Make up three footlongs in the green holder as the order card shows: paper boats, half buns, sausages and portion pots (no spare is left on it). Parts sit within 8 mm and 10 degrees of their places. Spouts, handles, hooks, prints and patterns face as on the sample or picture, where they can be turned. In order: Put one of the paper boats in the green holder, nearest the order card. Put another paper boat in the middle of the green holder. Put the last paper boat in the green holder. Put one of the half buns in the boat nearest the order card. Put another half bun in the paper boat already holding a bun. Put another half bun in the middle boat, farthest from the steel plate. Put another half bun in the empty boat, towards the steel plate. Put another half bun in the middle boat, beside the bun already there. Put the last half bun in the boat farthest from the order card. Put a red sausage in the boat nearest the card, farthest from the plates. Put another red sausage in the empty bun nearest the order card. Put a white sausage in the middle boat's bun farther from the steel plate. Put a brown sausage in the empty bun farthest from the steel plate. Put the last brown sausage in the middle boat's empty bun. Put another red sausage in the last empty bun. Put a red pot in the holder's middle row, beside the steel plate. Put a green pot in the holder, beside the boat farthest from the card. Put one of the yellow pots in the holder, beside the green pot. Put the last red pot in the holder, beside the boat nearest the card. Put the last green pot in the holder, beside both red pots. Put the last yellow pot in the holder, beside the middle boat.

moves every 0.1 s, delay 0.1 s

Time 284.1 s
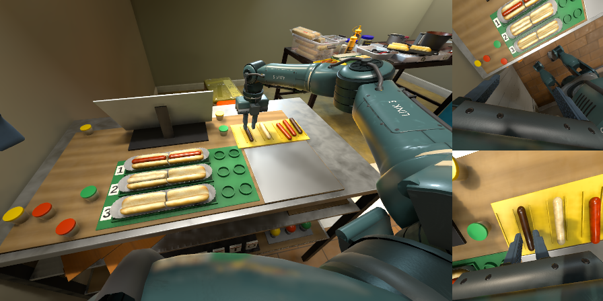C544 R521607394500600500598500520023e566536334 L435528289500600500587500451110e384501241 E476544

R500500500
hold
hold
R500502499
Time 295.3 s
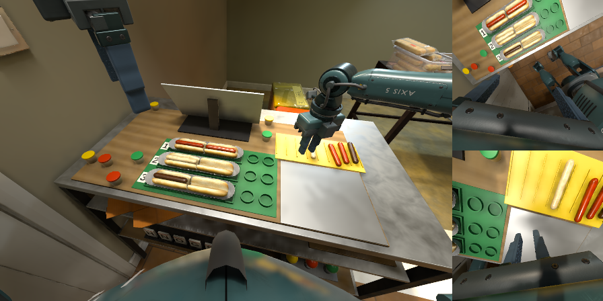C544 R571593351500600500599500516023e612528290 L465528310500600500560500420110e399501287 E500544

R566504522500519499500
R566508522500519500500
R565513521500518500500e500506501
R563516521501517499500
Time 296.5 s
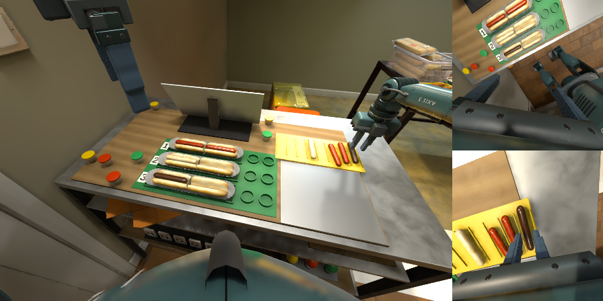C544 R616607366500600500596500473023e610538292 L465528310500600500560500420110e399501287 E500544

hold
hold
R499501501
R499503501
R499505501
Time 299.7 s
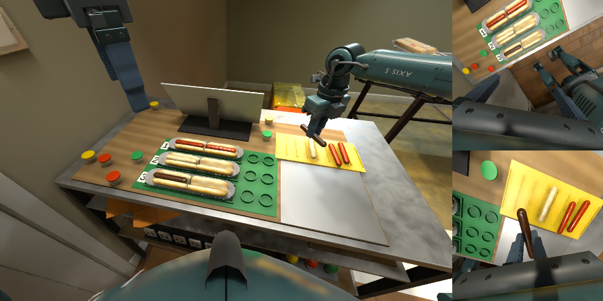C544 R559586358500600500589500545017e602525298 L465527310500600500560500420110e399501287 E500544

R431500489500474500500e465495521
R431501489500474500500
R431501489500475501500
R431504490499475501500
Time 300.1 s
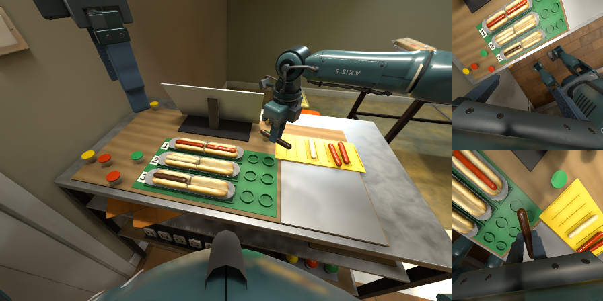C544 R529586352501600500565499576017e585524306 L465528310500600500560500420110e399501287 E500544

R432507490500475500500
R434514490500476500500
R441519491500478501500
R457523493500484501500
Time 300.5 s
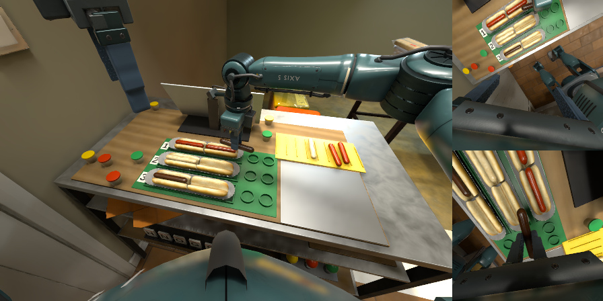C544 R499591348501600500534500594017e563528312 L465528310500600500560500420110e399501288 E500544

R474523496500490501500
R489520499
R497515500501499500500
R500509500
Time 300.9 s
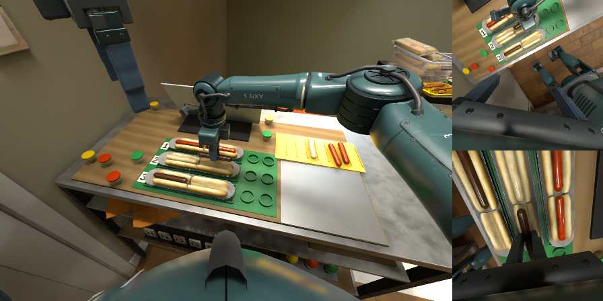C544 R489601346500600500521500598017e556533313 L465528310500600500560500420110e399501287 E500544

R501505500
hold
hold
hold
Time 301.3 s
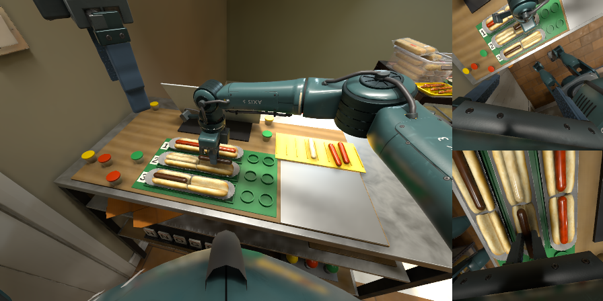C544 R490602346500600500521500598017e557534313 L465528310500600500560500420110e399501287 E500544

R500500500500501500500
R499501500500502500500
R499503500500502500500
R500504500500502500500
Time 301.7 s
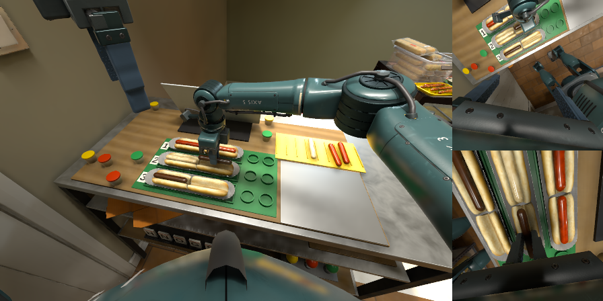C544 R489603346500600500523500597017e556534313 L465528310500600500560500420110e399501287 E500544

R500505501
R500505501
R500504500
R500503500
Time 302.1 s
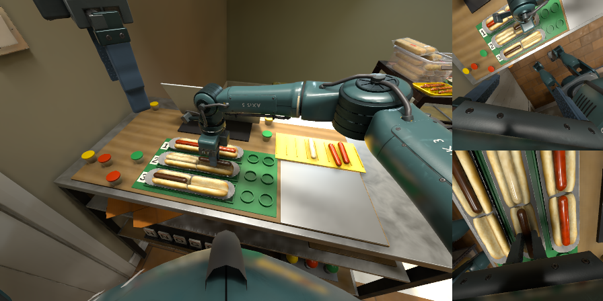C544 R489605346500600500524500597017e556535313 L465528310500600500560500420110e399501287 E500544

R500503500
R500502500500500500506
hold
hold
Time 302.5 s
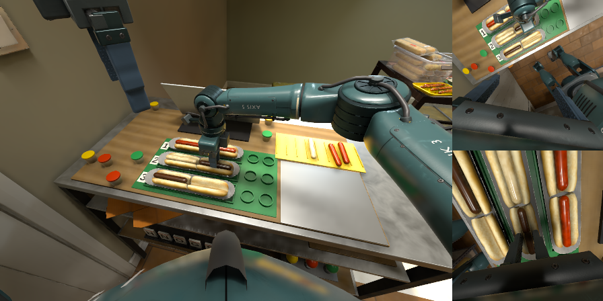C544 R489605346500600500524500597023e556536313 L465528310500600500560500420110e399501287 E500544

hold
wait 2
R502495500500501500500
R506487501500502500500
R519473503500507500500e517481499
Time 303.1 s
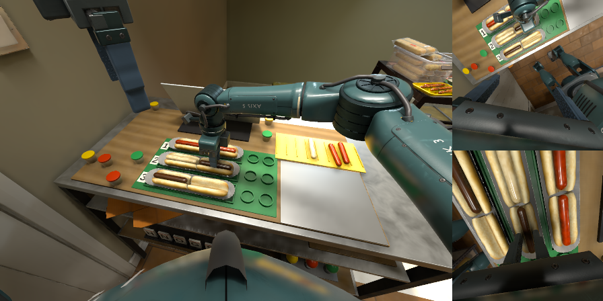C544 R490603346500600500525500597023e557534313 L465528310500600500560500420110e399501287 E500544

R533463505500513500500
R548463508500519500500
R558469509499522500500
R563482510499524500500
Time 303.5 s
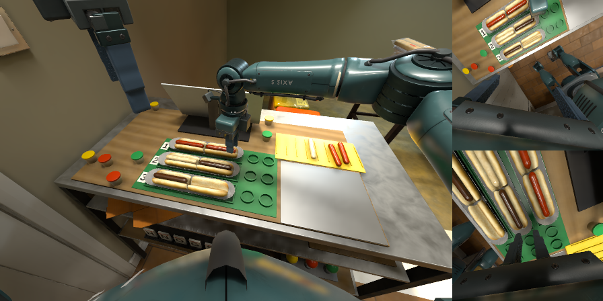C544 R513587350500600500553500585023e574525310 L465528310500600500560500420110e399501287 E500544

R563493510500524500500
R563499510500524500500
R563500510500524500500
R563501510500524499500e534498481
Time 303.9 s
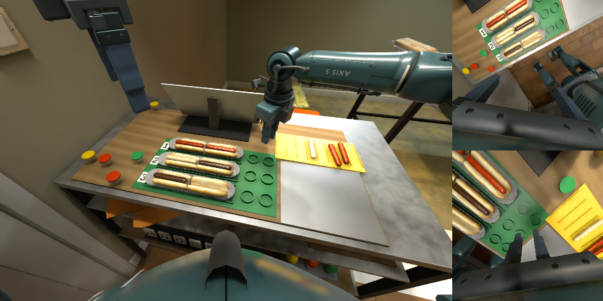C544 R537586354499600500577500563023e593524303 L465528310500600500560500420110e399501287 E500544

R563501510500524499500
R563500510499524500500
R564500510499524500500
R564501510500524499500
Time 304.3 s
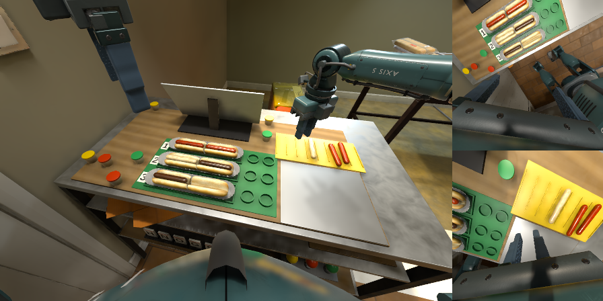C544 R565586359499600500595501531023e605525295 L465528310500600500560500420110e399501287 E500544

R563503510500524499500
R559509509500523500500
R553517508500521500500
R539527507500515499500
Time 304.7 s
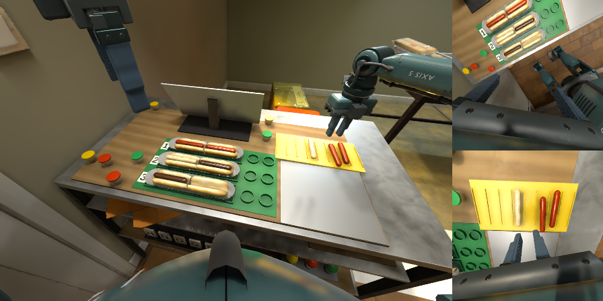C544 R591590363499600499600501497023e611529291 L465528310500600500560500420110e399501287 E500544

R524534504500509499500
R511535502e499511501
R503530501
R500520501501500500500
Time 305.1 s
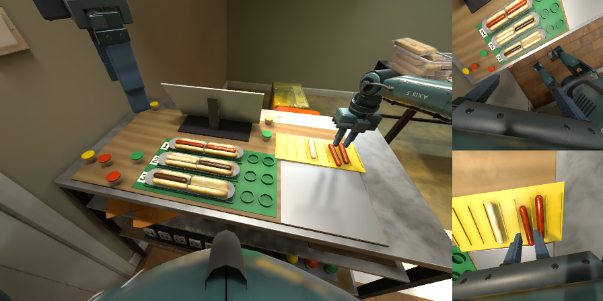C544 R598605364500600499599500489023e611534292 L465528310500600500560500420110e399501287 E500544

R500511500
hold
hold
R499500500
hold
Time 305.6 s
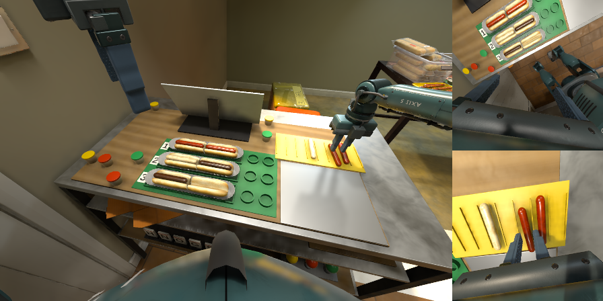C544 R597607364500600500599500489023e611535292 L465528310500600500560500420110e399501287 E500544

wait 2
R500502499
R499505499
R499509499
R499511499
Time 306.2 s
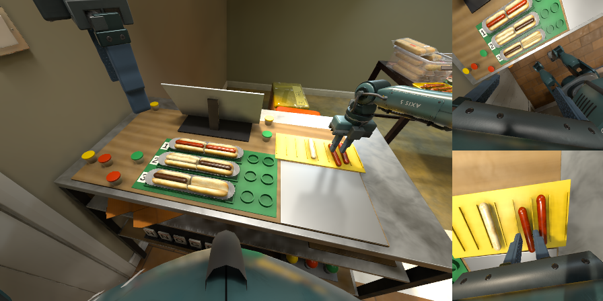C544 R597609364500600500599500489023e611536292 L465528310500600500560500420110e399501287 E500544

R500510500
R500508500500501499497
hold
R500501500500500500497
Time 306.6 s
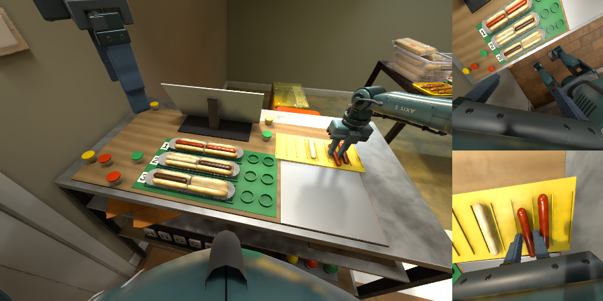C544 R597613364500600500599500488020e610538292 L465528310500600500560500420110e399501287 E500544

hold
R500500500500500500497
hold
hold
R500494500 L497501502500501500460
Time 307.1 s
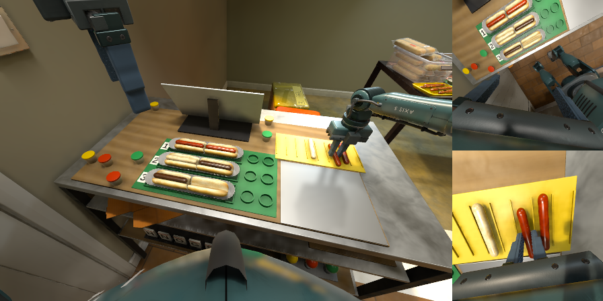C544 R597613364500600500599500488017e610538292 L465528310500600500560500420110e399501287 E500544

R499487500500499500500 L493502504500502500460e495499494
R492474498500497500500 L484506510501506499460e487499487
R483464494500494500500 L474511516502509498460e481503484
R467467489500488500500 L466518521502512498461e477514487
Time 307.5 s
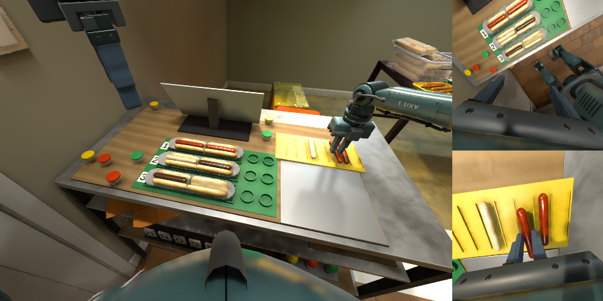C544 R593602363500600500600500493017e612533291 L458530314501600501553500415078e393501283 E500544

R453478485500482500500 L462525524501514498500e475525490
R443489482499478500500 L460533525501514498500e475530490
R439496481499477501500 L460539525502514498500e477530489
R438499480500477501500 L461543525502514498500e479530488
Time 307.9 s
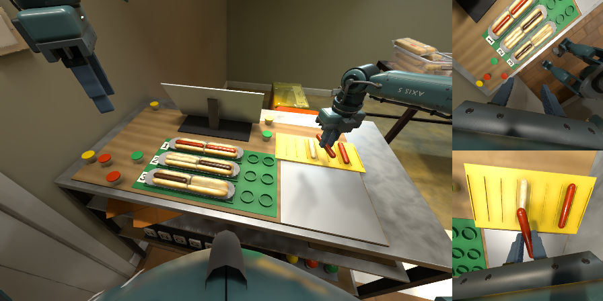C544 R571596355500600500597500523017e610529292 L442544324506600502534500406048e383513279 E500544

R438500480500477500500 L461546524501514497500e482528488
R438501480500477500500 L460547524501514497500e486525489
R438501480499477501500 L460547525501514498500
R439501480499477501500 L461547525501514498500
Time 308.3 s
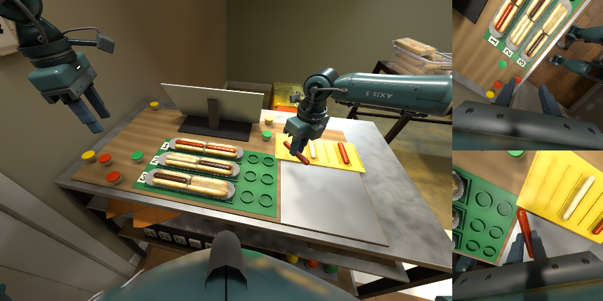C544 R547596347500600500586499552017e601527299 L427561334510599501516499401048e377524274 E500544

R438500480500476500500e466496520 L461546524501515498500
R438500480500476500500e461495520 L460546524501515498500
R438500480500477500500 L461546525501514497500
R438500481500477501500 L464545524500513497500
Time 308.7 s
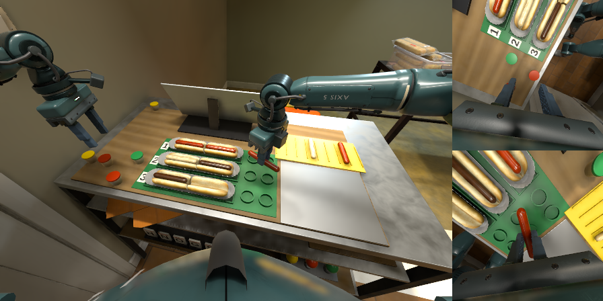C544 R516597337501600500559499581017e584527307 L408584346515599498492500400048e376532275 E500544

R439500481500477501500 L467541521500512498500
R442500481499478500500 L477534515501509499500
R447501483500480500500 L487528510501506500500
R461503488500486501500 L495520506
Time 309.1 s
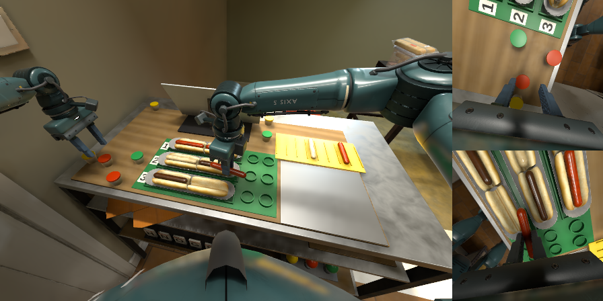C544 R494597329501600500532500595017e564528312 L397599352517598496480500402048e380538280 E500544

R477506493500492501500 L499513502
R490510497500496501500 L501507500
R497512499 L501503500
R501509500
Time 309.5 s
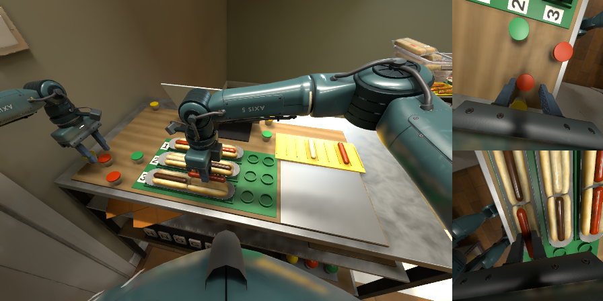C544 R485601326500600500521500598017e558531313 L396604353517599496478500402048e380539281 E500544

R501505500
hold
R500501500
hold
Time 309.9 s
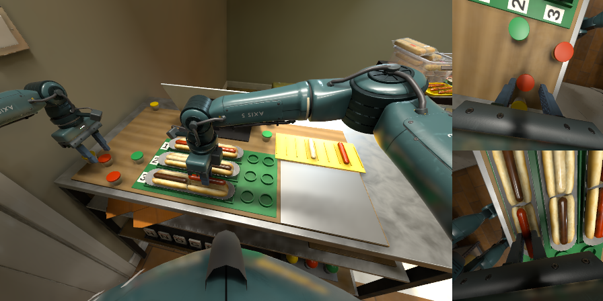C544 R485602326500600500521500598017e558532313 L396604353516599496478500402048e380539281 E500544

hold
R501501500 L501501501
R501503500 L501502502
R501505500 L501505502
R501506500 L501509502
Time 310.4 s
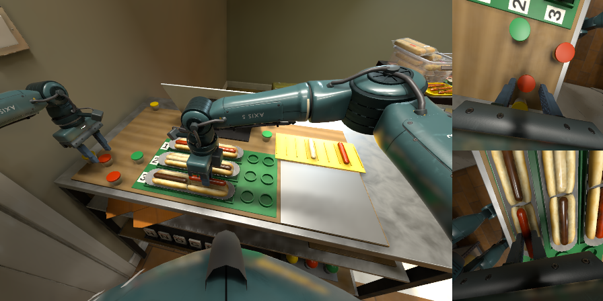C544 R485604326500600500521500598017e558532313 L397606354517599496478500402048e381540282 E500544

R500506500 L501511501
R500505500 L500512500
R500503500 L500510500
R500502500500499500506 L500508500500501499497
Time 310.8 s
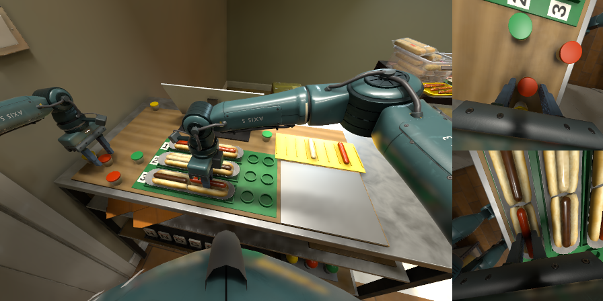C544 R485606326500600500521500598017e558533313 L397610354517599496478500402048e381541282 E500544

hold
L500500500500500500497
hold
L500499500500500500497
